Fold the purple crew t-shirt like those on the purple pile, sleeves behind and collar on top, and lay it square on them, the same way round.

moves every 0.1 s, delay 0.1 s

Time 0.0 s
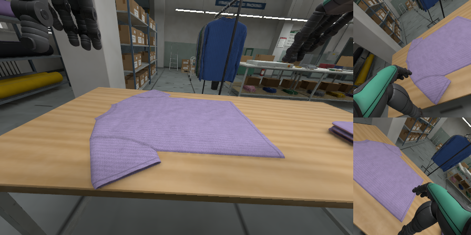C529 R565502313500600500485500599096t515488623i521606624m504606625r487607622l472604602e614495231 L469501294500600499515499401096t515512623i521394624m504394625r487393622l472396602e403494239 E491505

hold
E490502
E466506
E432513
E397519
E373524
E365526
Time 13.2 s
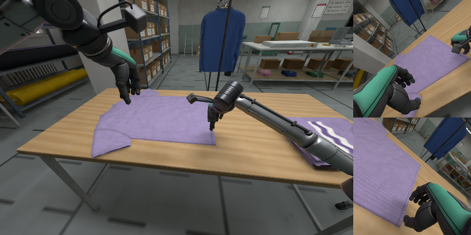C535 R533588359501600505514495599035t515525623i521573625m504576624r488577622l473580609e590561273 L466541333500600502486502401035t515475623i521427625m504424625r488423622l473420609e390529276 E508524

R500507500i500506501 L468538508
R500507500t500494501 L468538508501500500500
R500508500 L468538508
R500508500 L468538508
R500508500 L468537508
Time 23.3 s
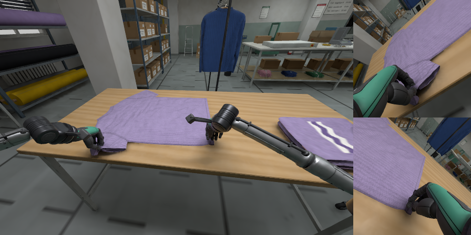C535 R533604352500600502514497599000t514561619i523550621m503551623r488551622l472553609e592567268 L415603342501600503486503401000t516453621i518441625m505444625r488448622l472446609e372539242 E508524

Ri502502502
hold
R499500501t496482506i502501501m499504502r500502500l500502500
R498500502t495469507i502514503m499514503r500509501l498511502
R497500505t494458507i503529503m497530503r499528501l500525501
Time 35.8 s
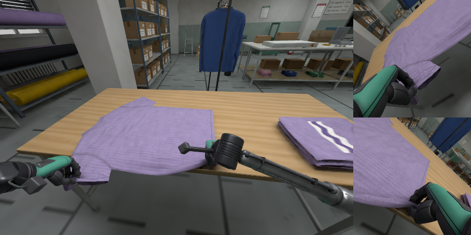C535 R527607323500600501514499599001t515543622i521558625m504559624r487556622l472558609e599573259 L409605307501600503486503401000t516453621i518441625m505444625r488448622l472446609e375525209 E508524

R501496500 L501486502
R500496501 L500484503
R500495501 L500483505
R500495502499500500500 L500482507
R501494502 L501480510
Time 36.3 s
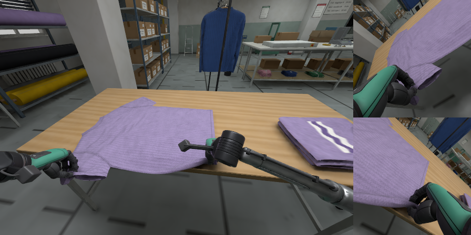C535 R527605324500600501514499599001t515543622i521558625m504559624r487556622l472558609e599572260 L409597309501600502486503401000t516453621i518441625m505444625r488448622l472446609e375524208 E508524

R501494504499500501500 L502479513
R501494504498500501500 L503479516
R500494505497500500500 L502479519
R500493506497500500500 L503478523
R501494508497500501500 L503479527
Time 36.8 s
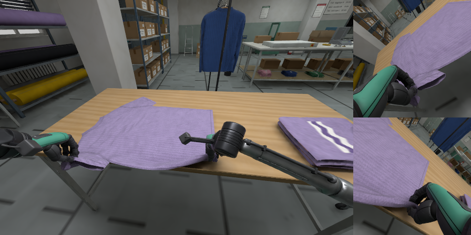C535 R527603326500600498514502599001t515543622i521558625m504559624r487556622l472558609e598571262 L410587317501600502486503401000t516453621i518441625m505444625r488448622l472446609e374525213 E508524

R501494508497500501500 L504480530
R502495509496500500500e497493507 L505482534
R502495510496500500500 L505484538
R502496512496500501500 L505486541501499501500
R501496512495500501500 L506489543
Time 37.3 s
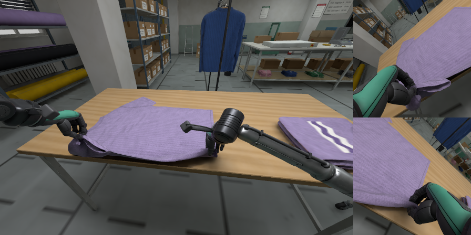C535 R528600330499600491514509599001t515543622i521558625m504559624r487556622l472558609e596568265 L413577334501600502486502401000t516453621i518441625m505444625r488448622l472446609e371532229 E508524

R502496512495500501500 L506492545
R502497513495500501500 L506495546
R502499513495500501500 L506498546e515515546
R502500513495500501500 L507501547
R502500512495500501500 L506505546
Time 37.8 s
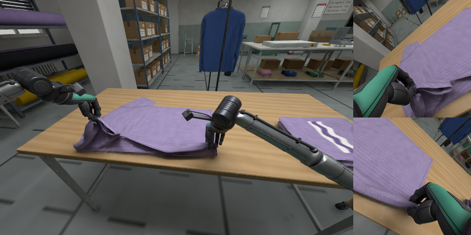C535 R528599336497598482513518597001t515543622i521558625m504559624r487556622l472558609e593566268 L416575357501600502486502401000t516453621i518441625m505444625r488448622l472446609e376541253 E508524

R502501511495500501500 L506509544
R502502511495500501500 L505511542
R502503511496500500500 L505513539
R501503510496500500500 L504517536
R501504508497500501500 L504518533
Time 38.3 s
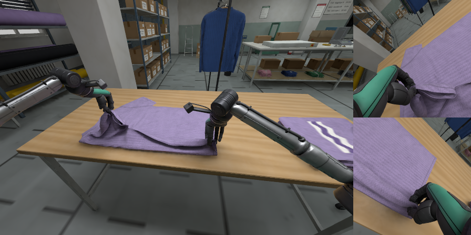C535 R529600342496596474513527595001t515543622i521558625m504559624r487556622l472558609e588565272 L419580378501600502486502401000t516453621i518441625m505444625r488448622l472446609e387547272 E508524

R501504507497500501500 L503520529
R502505506497500500500 L502520525
R501505506 L501521520
R500505505498500500500 L501521517
R500504504 L501520514
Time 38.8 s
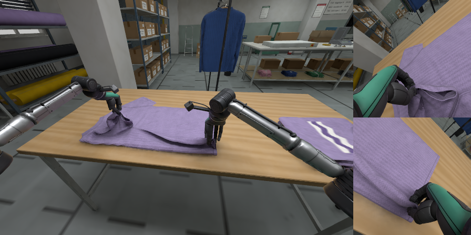C535 R530603345496595469513532594001t515543622i521558625m504559624r487556622l472558609e585564274 L421591391501600502486502401000t516453621i518441625m505444625r488448622l472446609e399551283 E508524

R501504503499500501500 L502519511
R501504502 L501518508e509502506
R500504501499500500500 L501517506
R500504500 L500514505
R500503500 L501514503
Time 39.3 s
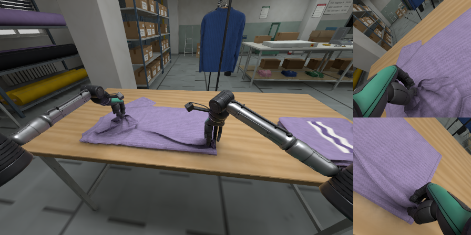C535 R530605347495594466513534593001t515543622i521558625m504559624r487556622l472558609e583565275 L422600397500600503487503401000t516453621i518441625m505444625r488448622l472446609e405553287 E508524

R500503500 L500512501
R500502500 L500510500
L500505500
R500500500 L500502500
hold
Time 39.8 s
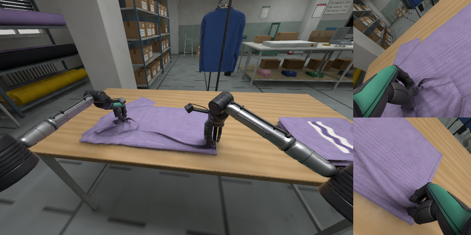C535 R530606347496594466513534593001t515543622i521558625m504559624r487556622l472558609e583565275 L422605397500600503487503401000t516453621i518441625m505444625r488448622l472446609e407555288 E508524

hold
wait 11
R500502500496500501500 L500502500
R500504501492500501500 L500505500
R500504502490500501500 L500506500
R500503503491500501500 L500504501
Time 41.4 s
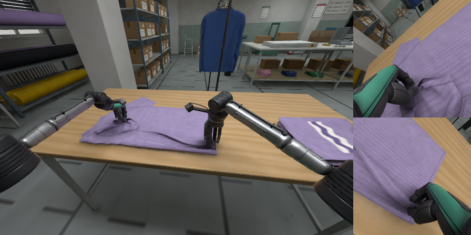C535 R530607347495591460512541591001t515543622i521558625m504559624r487556622l472558609e581565276 L422607397500600503487503401000t516453621i518441625m505444625r488448622l472446609e407555288 E508524

R501502503492500501500t501506498i499496499m500499500r500501500l500501500 L500501502t502482491i502517494m500506497r500498500l500499500
R501500503494500501500t500497501i499500500m500501501r500504500l500504500 L501500503t500499499i502508497m500501499r500495500l500495500
R501499504496500501500t500488502i500506500m500505501r500509500l500508500 L501499503t498514503i502498500m499494501r500492499l500491500
R501499504t500490502i500504501m500502501r500505500l500505500 L500500503t497513503i500500499m499496501r500494500l500494500
R500499505498500500500t500486501i501509500m500507500r500508500l500508500 L500499504t498518503i500494500m500491501r500491500l500493500
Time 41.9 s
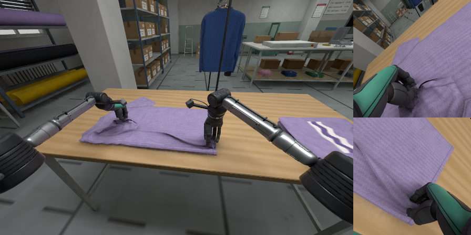C535 R530608349493586449512551585010t515536624i521560625m504562625r487562622l472563609e575562279 L422608398500600503487503401003t516460623i521441625m504442625r488443621l472440609e409556289 E508524

R500498505498500500500t500495500i500502500m500501500r500502500l500502500 L500499504t499507501i500498500m500498500r500496500l501497500
R501498505t500493500i500506500m500506500r500506500l500507500 L501498504t500507500i500493500m500493500r500492500l501492500
R501497505t500498500i500502500m500502500r500502500l500502500 L501498503t500501500i500498500m500498500r500498500l500497500
R501496506t500493500i500507500m500507500r500507500l500507500 L501497503t500506500i500493500m500493500r500493500l500493500
R501496507t500498500i500502500m500502500r500502500l500502500 L500497503t500502500i500498500m500498500r500498500l500498500
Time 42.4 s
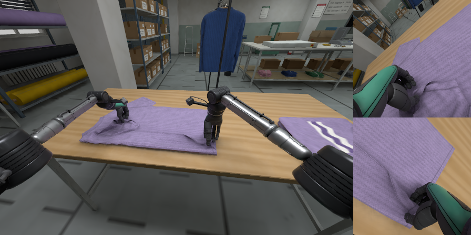C535 R530607351493585448511553584026t515526624i521568625m504567625r487568622l472570609e571560280 L422607400500600503487503401022t515472624i521435625m504434625r488434621l472432609e412555291 E508524

R501496508t500493500i500506500m500507500r500506500l500507500 L500496503t500507500i500493500m500493500r500493500l500493500
R501495509t500498500i500502500m500502500r500502500l500502500 L501494503t500502500i500498500m500499500r500498500l500498500
R502493510502500500500t500493500i500507500m500507500r500507500l500507500 L501491503t500507500i500493500m500494500r500493500l500493500
R502491511504500500500t500498500i500502500m500502500r500502500l500502500 L500489503t501502500i500498500m500498500r500498500l500498500
R502488511507500499500t500493500i500507500m500507500r500507500l500506500 L500485501t501507500i500493500m500493500r500493500l500493500
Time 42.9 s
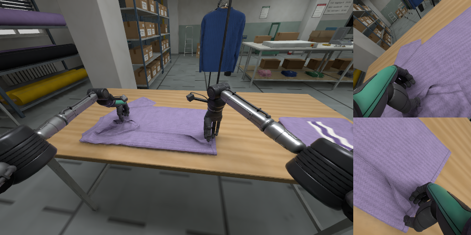C535 R531604356493586449511552585041t515519624i521575625m504575625r487575622l472578609e568557282 L422604402500600503487503401036t514479624i521427625m504428625r488426621l472424610e414553292 E508524

R502485510509500499500t500498500i500502500m500502500r500502500l500501500 L500483500t500502500i500499500m500498500r500499500l500499500
R501481509512500498500t500494500i500506500m500506500r500506500l501505500 L500480499t500506500i500494500m500494500r500494500l500494500
R501478507514500498500t500498500i500501500m500501500r500501500l501502500e519497496 L499478498t500502500i500498500m500498500r500499500l500499500
R501478504514500498500t500495500i500504500m500504500r500505500l501504500 L499479496t500506500i500494500m500494500r500494500l500494499
R501480502513500498500i500503500l500503500 L499482495
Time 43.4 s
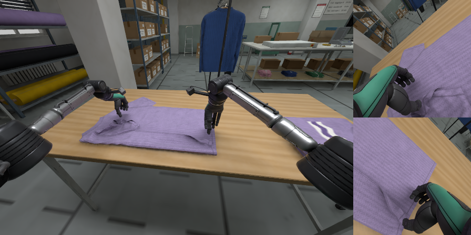C535 R532596361496594466512534593052t515513624i521580625m504580625r487581622l473583609e572555282 L422595402500600503487503401048t515485625i521422625m504421625r488421621l472419610e413550293 E508524

R500488501509500499500 L500489497
Ll500499500
L501500500
R500500500
R498500498501500500500t500498500i500502500m500503500r501502500l500502500
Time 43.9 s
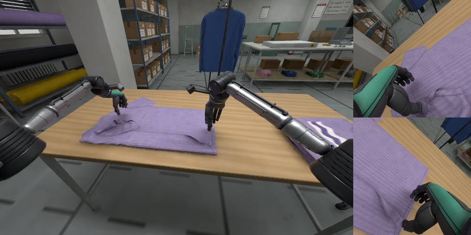C535 R532592362497597476513524596058t515511624i521583625m504583625r487584622l473586609e577555280 L422592401500600503487503401056t515489625i521418625m504418625r488417621l472415609e411549292 E508524

R488502494505500499500t500492500i500508500m500508500r501507500l500504499
R478507490510500498500t500491500i500509500m500509500r500508500l500505499
R474509491512500498500
R475510494512501498500
R478509498511500499500r500501500l500503499
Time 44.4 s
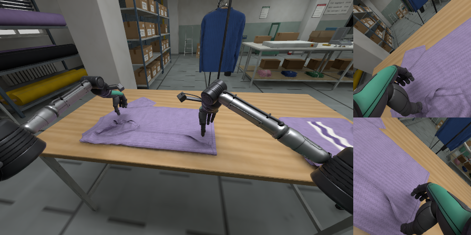C535 R524595360499599490513511599075t514502624i521592625m504592625r487592622l472592608e579559279 L422592401500600503487503401056t515489625i521418625m504418625r488417621l472415609e411549292 E508524

R480510499510500499500
R485510500509500499500
R488511501507500499500
R492511502506500499500
R493511502505500499500
